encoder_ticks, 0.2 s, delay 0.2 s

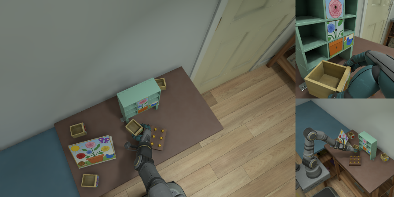R joints -18 12 -17 135 55 -26 25, 507 -46 93, 63 23 -74, 35 -94 1, 48, tips 12 8 105, 20 68 106, 6 68 105. Torso joints 493. Base. Camera 247 62 1098, 35 -20 -91, -46 -89 2
1840,2181,1850,3588,2676,1754,2331,48,12,8,105,20,68,106,6,68,105,493,0,0,2048

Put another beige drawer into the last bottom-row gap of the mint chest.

1779,2187,1860,3533,3044,1639,2146,33,14,29,102,19,57,104,5,58,103,493,0,0,2048
